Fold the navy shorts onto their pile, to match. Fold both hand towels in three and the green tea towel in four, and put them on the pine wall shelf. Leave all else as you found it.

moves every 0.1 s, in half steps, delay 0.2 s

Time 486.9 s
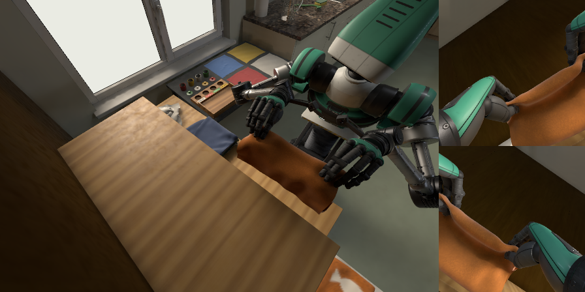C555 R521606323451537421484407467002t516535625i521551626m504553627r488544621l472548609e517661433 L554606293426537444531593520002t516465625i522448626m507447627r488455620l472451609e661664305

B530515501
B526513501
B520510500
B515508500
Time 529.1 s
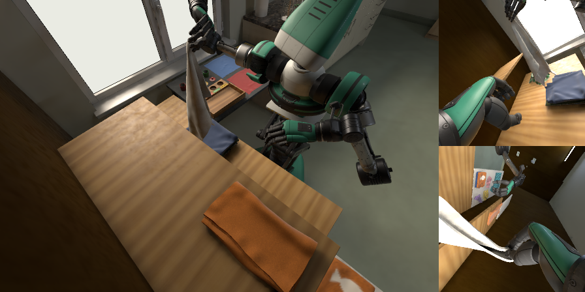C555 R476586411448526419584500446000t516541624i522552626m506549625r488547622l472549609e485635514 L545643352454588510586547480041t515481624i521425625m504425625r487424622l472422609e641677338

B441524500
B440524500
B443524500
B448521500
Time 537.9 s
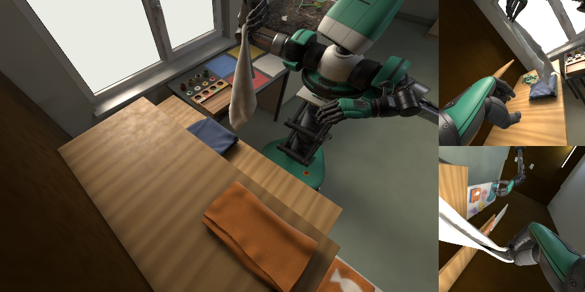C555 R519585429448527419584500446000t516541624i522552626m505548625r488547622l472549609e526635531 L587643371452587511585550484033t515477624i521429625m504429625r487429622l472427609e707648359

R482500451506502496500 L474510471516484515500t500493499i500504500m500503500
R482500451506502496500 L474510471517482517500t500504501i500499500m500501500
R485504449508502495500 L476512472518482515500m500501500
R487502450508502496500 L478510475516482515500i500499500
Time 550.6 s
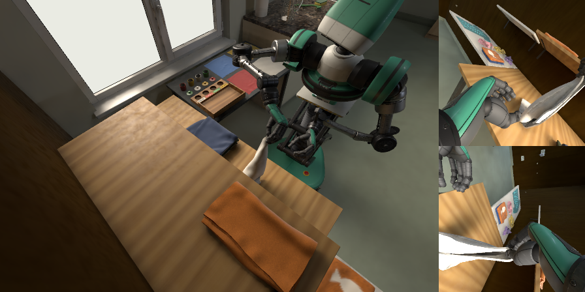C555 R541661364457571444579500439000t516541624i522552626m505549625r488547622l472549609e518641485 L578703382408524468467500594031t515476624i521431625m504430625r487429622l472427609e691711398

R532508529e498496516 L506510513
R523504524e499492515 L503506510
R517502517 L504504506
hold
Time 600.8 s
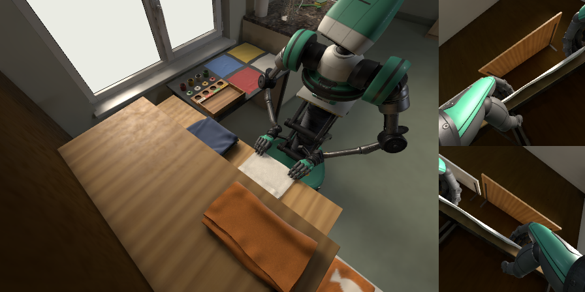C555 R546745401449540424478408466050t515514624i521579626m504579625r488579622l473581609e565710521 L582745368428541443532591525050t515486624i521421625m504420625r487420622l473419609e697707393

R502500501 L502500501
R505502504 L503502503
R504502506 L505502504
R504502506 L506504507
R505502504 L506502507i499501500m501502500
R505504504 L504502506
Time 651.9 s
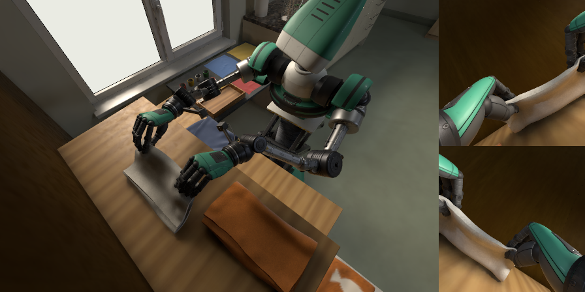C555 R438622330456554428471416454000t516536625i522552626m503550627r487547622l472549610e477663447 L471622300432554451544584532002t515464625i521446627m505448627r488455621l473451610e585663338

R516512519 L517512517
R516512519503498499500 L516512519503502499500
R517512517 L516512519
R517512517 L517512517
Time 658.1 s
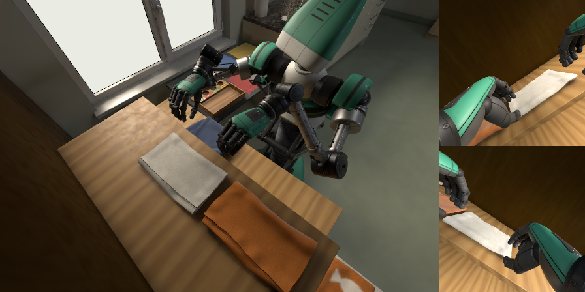C555 R466618361479585452450449431029t515525624i521568626m504569625r488568622l473571609e473654456 L499618330453585476565552556028t515475624i521432625m504432626r487431621l473429609e586657335

R502474501507500492500 L499474502507500492500e489462502
R499480502507500494500 L500480500507500494500e499468497
R500488500 L502490501e503482497
hold
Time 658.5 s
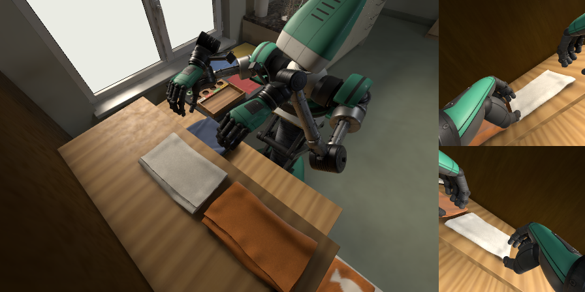C555 R467613361484589458447456428029t515525624i521568626m504569625r488568622l473571609e473648452 L499613331458589481568544558028t515475624i521432625m504432626r487431621l473429609e584649336

hold
hold
hold
L500498500
R498500506t500494500i500506500m500506500r500506500l500506500
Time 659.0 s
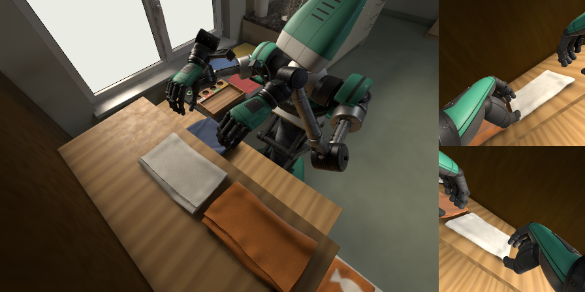C555 R467613361484589458447457427029t515525624i521568626m504569625r488568622l473571609e473647451 L500613331459589481568544559028t515475624i521432625m504432626r487431621l473429609e584648336

R494500515499502502500t500491500i500509500m500509500r500510500l500509500
R489500528499506502500
R485500541500510504500i500505500
R480502554502512505500l500502500e489502545
R474506563502512505500l500501500
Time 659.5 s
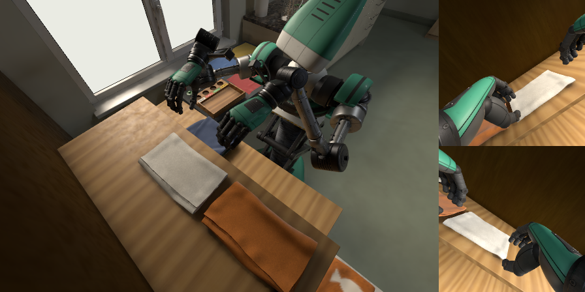C555 R465613365482589458445456429045t515517624i521577626m504577625r488578622l472579609e472648455 L500613331459589481568544559028t515475624i521432625m504432626r487431621l473429609e584648336

R473508567500514504500
R472510564500514504500
R472510562502514507500
R471512560502514507500
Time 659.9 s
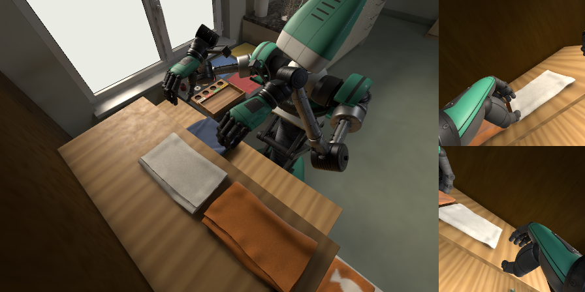C555 R460614377475588460441454434047t515516624i521578626m504578625r488578622l472580609e471650466 L500613331459589481568544559028t515475624i521432625m504432626r487431621l473429609e584648336

R470514557502514505500
R469516555502514505500
R468516552502514505500
R467516548502514505500
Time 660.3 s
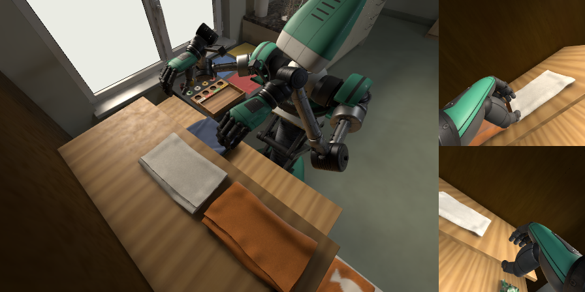C555 R452617391467587464436451441047t515516624i521578626m504578625r488578622l472580609e471652477 L500613331459589481568544559028t515475624i521432625m504432626r487431621l473429609e584648336

R464518544502514505500
R462520544500510504500
R458524544499508504500e516504566
R455530545499506502500e521502576
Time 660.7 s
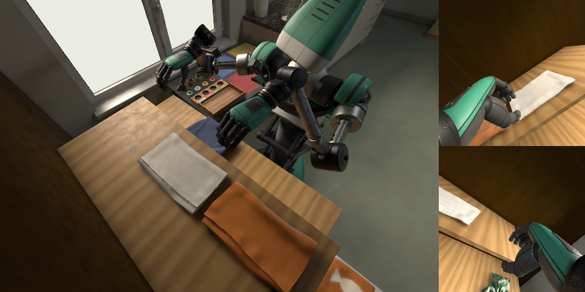C555 R445621399461586468433450446047t515516624i521578626m504578625r488578622l472580609e472654488 L500613331459589481568544559028t515475624i521432625m504432626r487431621l473429609e584648336

R455536545499506502500
R455540547499506502500
R456542543499506502500
R460542538499506502500e557424605
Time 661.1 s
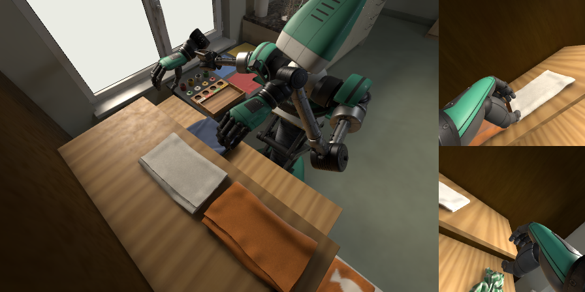C555 R436627409458585469431448449047t515516624i521578626m504578625r488578622l472580609e477654504 L500613331459589481568544559028t515475624i521432625m504432626r487431621l473429609e584648336

R464544533e575372601
R465548536499506502500
R464554538497506501500
R465556536497506501500
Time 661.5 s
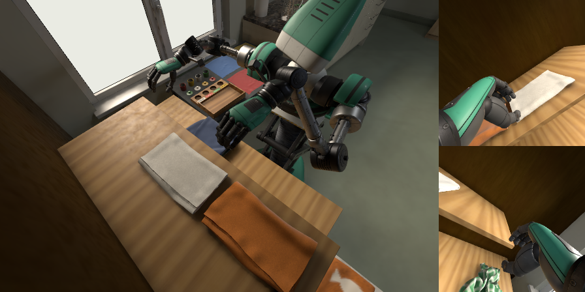C555 R426637418455584471430446453047t515516624i521578626m504578625r488578622l472580609e490634522 L500613331459589481568544558028t515475624i521432625m504432626r487431621l473429609e584648336

R468558533497506501500
R474560524497508501500
R482558519499508502500
R489556511499506502500
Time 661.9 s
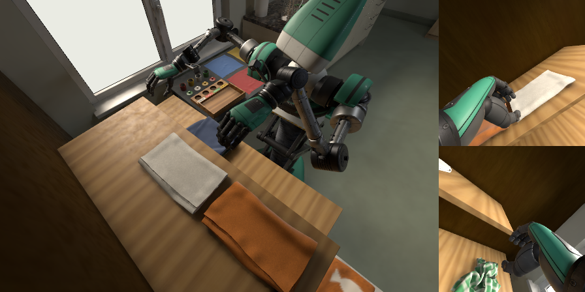C555 R420648424453584471429445456047t515516624i521578626m504578625r488578622l472580609e497627526 L500613331459589481568544559028t515475624i521432625m504432626r487431621l473429609e584648336

R495556507499504502500
R499558502497504503500
R500560500e494506498
R500560500499502504500
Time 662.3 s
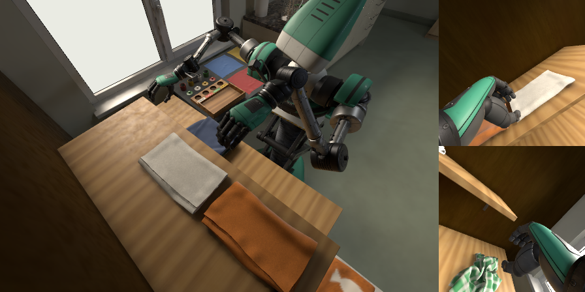C555 R418659426451583472428444459047t515516624i521578626m504578625r488578622l472580609e497629527 L500613331459589481568544559028t515475624i521432625m504432626r487431621l473429609e584648336

R500564500
R501566498499502502500
R501566496497502501500
R503568497497502503500
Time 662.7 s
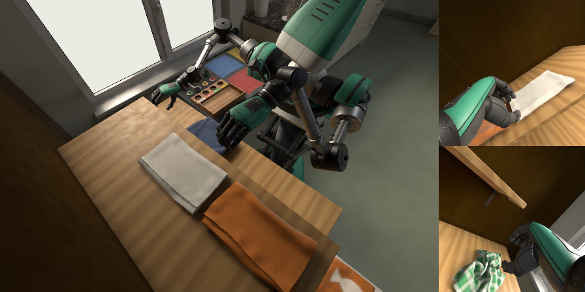C555 R418672426449581472429442461047t515516624i521578626m504578625r488578622l472580609e495632526 L500613331459589481568544559028t515475624i521432625m504432626r487431621l473429609e584648336

R504570495499502504500
R505572493499502504500
R505572491
R505566491499502502500
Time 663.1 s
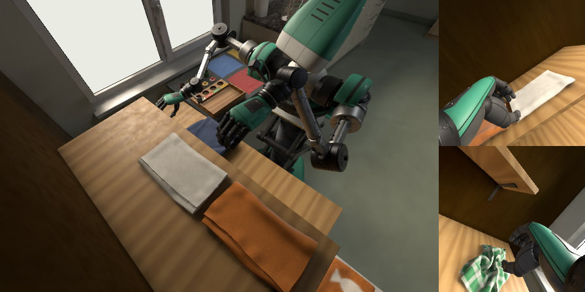C555 R419687425447580472429440462047t515516624i521578626m504578625r488578622l472580609e491638524 L500613331459589481568544559028t515475624i521432625m504432626r487431621l473429609e584648336

R505556493499502502500
R507542494
R506528496
R503514499
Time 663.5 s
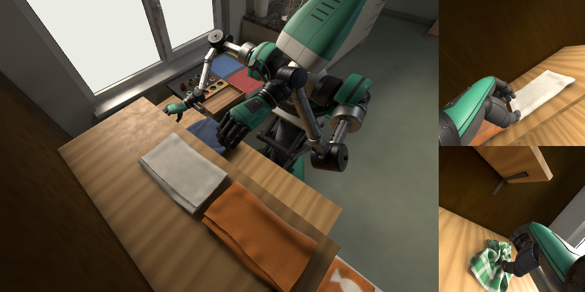C555 R420699423446579472430439463047t515516624i521578626m504578625r488578622l472580609e488644521 L500613331459589481568544559028t515475624i521432625m504432626r487431621l473429609e584648336

R500504500499500502500
hold
hold
R495502496501502498500t500497500i500502500m500503500r500502500l500503500
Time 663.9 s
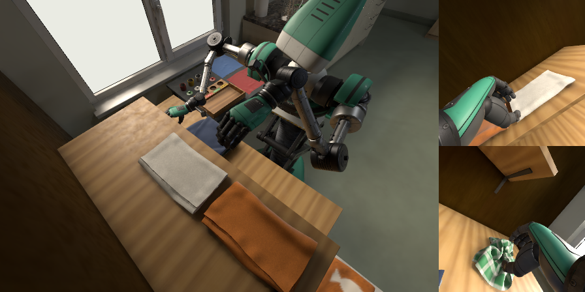C555 R420702423445579472430438464047t515516624i521578626m504578625r488578622l472580609e487645520 L500613331459589481568544559028t515475624i521432625m504432626r487431621l473429609e584648336

R491508490501504498500
R486516486501506496500t500498500i500502500r500502500l500502500
R480522484501508496500
R480528480501510496500
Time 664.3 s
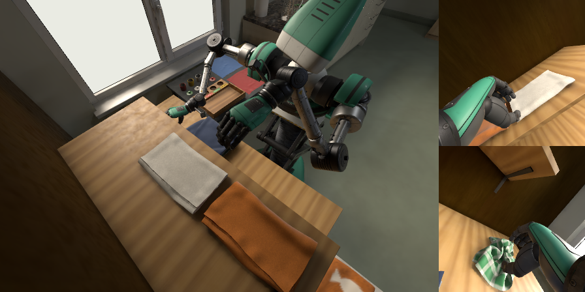C555 R418704421446580473429439465052t515513624i521580626m504580625r488580622l472583609e486648518 L500613331459589481568544559028t515475624i521432625m504432626r487431621l473429609e584648336

R478534479502512494500
R478536479502512494500
R479536482502512494500
R482538485502512494500
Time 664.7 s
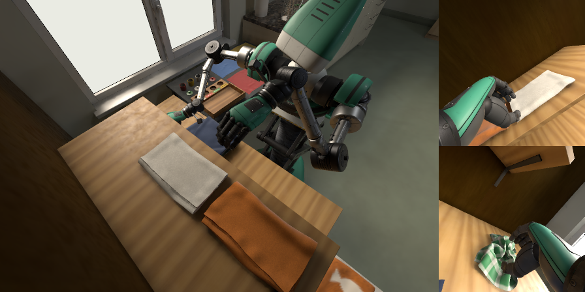C555 R415710418447582478424442469052t515514624i521580626m504580625r488580622l472583609e483656513 L500613331459589481568544559028t515475624i521432625m504432626r487431621l473429609e584648336

R485538488502512494500
R487538489501512496500
R490540492501512496500
R491542495501508496500
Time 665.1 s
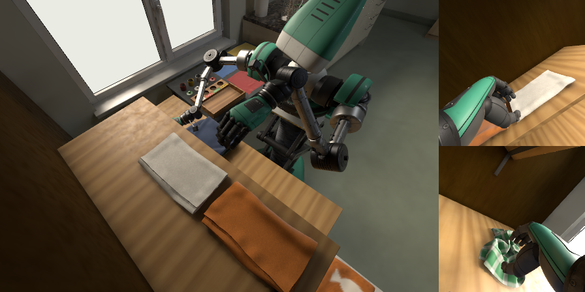C555 R411718415448584483420446475052t515513624i521580626m504580625r488580622l472583609e481664506 L500613331459589481568544559028t515475624i521432625m504432626r487431621l473429609e584648336

R494542498
R496538499501500498500
R498534499501500498500
R497526501
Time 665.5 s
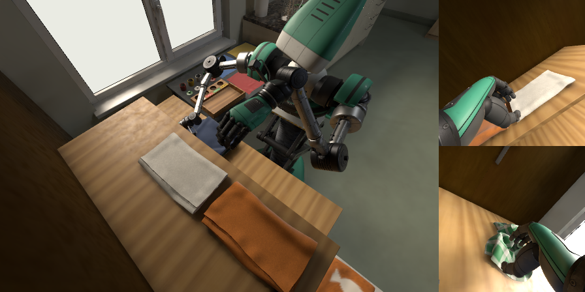C555 R410727414449585486418448478052t515513624i521580626m504580625r488581622l472583609e481669502 L500613331459589481568544559028t515475624i521432625m504432626r487431621l473429609e584648336

R497520501
R500510500
hold
hold
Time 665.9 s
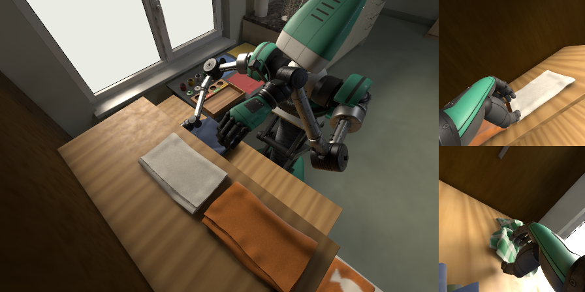C555 R409732414450586486417448478052t515513624i521580626m504580625r488581622l472583609e481671501 L500613331459589481568544559028t515475624i521432625m504432626r487431621l473429609e584648336

hold
R500500500
R500502500
R500504500
R500504500
R500504500
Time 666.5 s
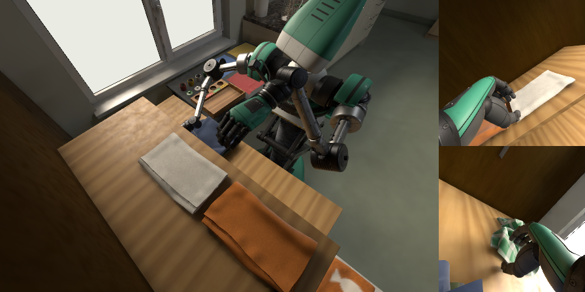C555 R409732414450586486417448478052t515513624i521580626m504580625r488581622l472583609e481671501 L500613331459589481568544559028t515475624i521432625m504432626r487431621l473429609e584648336

R500504500
R500500500
Rt500499500
hold
hold
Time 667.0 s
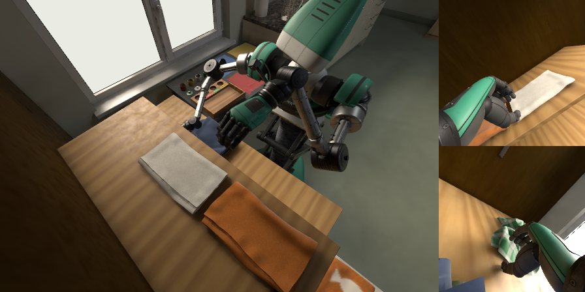C555 R409733414450586486417448478051t515514624i521580626m504580625r488581622l472583609e481672501 L500613331459589481568544559028t515475624i521432625m504432626r487431621l473429609e584648336

Rt500498500
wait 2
R496498499t500498501
R490498498
R486500497
R487502495
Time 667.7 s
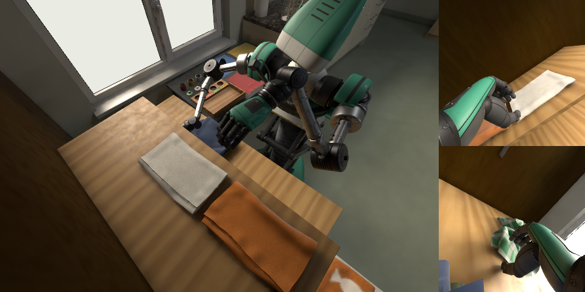C555 R408732413450586486417448478053t515512625i521580626m504580625r488581622l472583609e481672501 L500613331459589481568544559028t515475624i521432625m504432626r487431621l473429609e584648336

R487502495
R487502495t501500500
R487502495500500500500
R487502495
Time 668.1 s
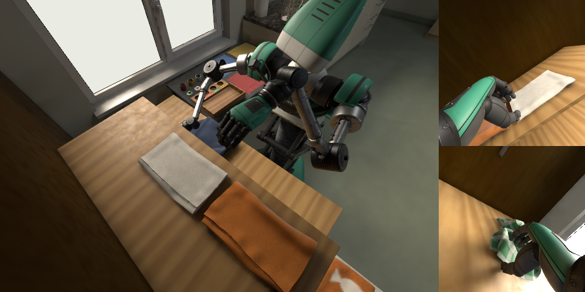C555 R405732412450586486417449478053t515513625i521580626m504580625r488581622l472583609e481672499 L500613331459589481568544559028t515475624i521432625m504432626r487431621l473429609e584648336

R487500495t500500499
R489500496
R493500497
hold
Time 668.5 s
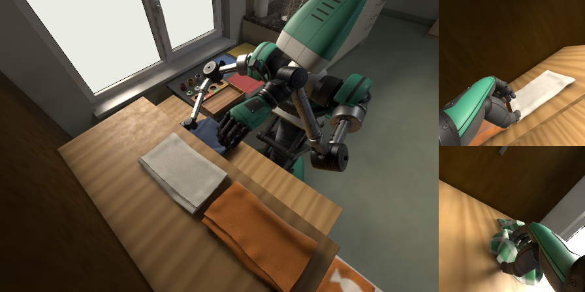C555 R403733412451586487417449478052t515513624i521580626m504580625r488581622l472583609e480673498 L500613331459589481568544559028t515475624i521432625m504432626r487431621l473429609e584648336

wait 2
R499500502501500496500t500505500i500495500m500495500r500495500l500495500
R497500501500502494500
R497500501502502490500
R498502499503504486500t501514499i500493499m500497500r500495500l500495500
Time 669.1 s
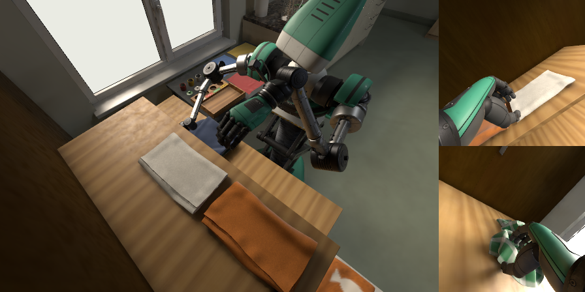C555 R403733412452587487416451478046t515516624i521576626m504577625r488577622l472579609e480673497 L500613331459589481568544559028t515475624i521432625m504432626r487431621l473429609e584648336

R498502499505504481500t502526494i500486497m500494499r500495500l500495500
R498504499506504479500t502527493i500486497m500493498r500495500l500495500
R496504500506504479500t501513497i500492499m500494499r500494500l500494500
R496506500504504478500t499499501m500496500r500493500l500493500
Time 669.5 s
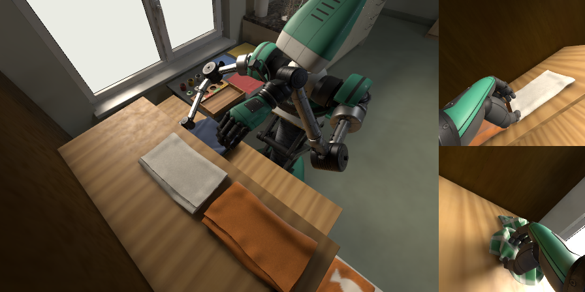C555 R403734412461592490411460479021t516534621i521566624m504572625r488572622l472574609e479672495 L500613331459589481568544559028t515475624i521432625m504432626r487431621l473429609e584648336

R496504499504504478500t499492504i500501501r500494500l500493500
R498504499504504478500t499492503i500501501m500498501r500495500l500495500
R498504499506504479500t499493503i500502501r500496500l500496500
R497506501506504479500
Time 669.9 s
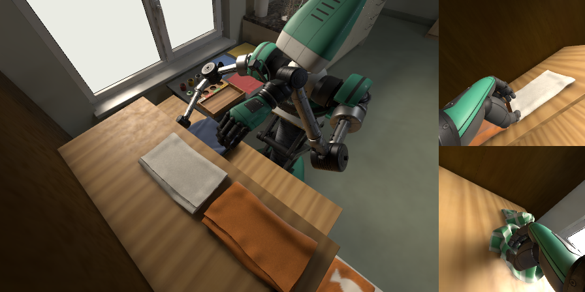C555 R402735412475597494405475481012t516537621i521562624m504567624r488565622l472566609e478672492 L500613331459589481568544559028t515475624i521432625m504432626r487431621l473429609e584648336

R496504500505504481500t499497501m500499500r500497500l500498500
R496504500504504484500l500498500
R497502501502504488500t500498500
R500502500502502490500
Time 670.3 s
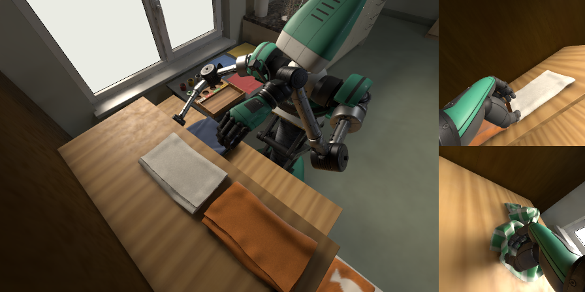C555 R402736412490600498402490483018t515532623i521564625m504566625r488560622l472563609e477672488 L500613331459589481568544559028t515475624i521432625m504432626r487431621l473429609e584648336

Rt500497501
Ri500500501
hold
hold
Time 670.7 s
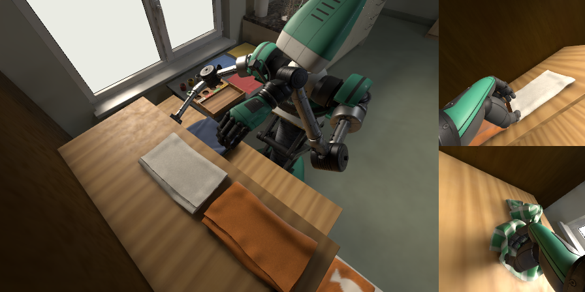C555 R402736412495600499401495484019t515531624i521564625m504566625r488560622l472562609e476672487 L500613331459589481568544559028t515475624i521432625m504432626r487431621l473429609e584648336

Rr500499500
Rm500499501l501499500
hold
R500502500t500499500m500499500
Ri500499500r500499500l500499500
hold
hold
R500504500
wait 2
R500498500t500498501i500501500r500502500l500502500
R500496500t500493501i500507500m500506501r499509500l499509501
R499494502t500488501i500512500m500511501r500516500l499515501
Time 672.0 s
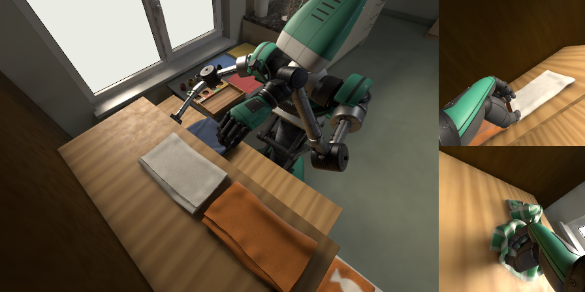C555 R402736412495600499401495484018t515531623i521563626m504564625r488558622l473560609e476672487 L500613331459589481568544559028t515475624i521432625m504432626r487431621l473429609e584648336

R500494500t500487500i500513500m500512500r500513500l499516500
R500494500t500490500r500511500l501511499
Rt500495500r500506500l501506499
hold
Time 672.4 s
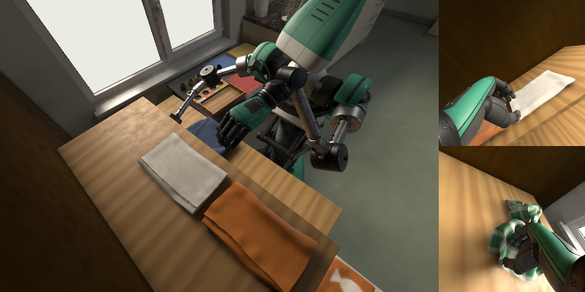C555 R402736412495600499401495484041t515519624i521575626m504575625r488573622l471576610e476672487 L500613331459589481568544559028t515475624i521432625m504432626r487431621l473429609e584648336

hold
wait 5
R500502500
R500504500
R502508501
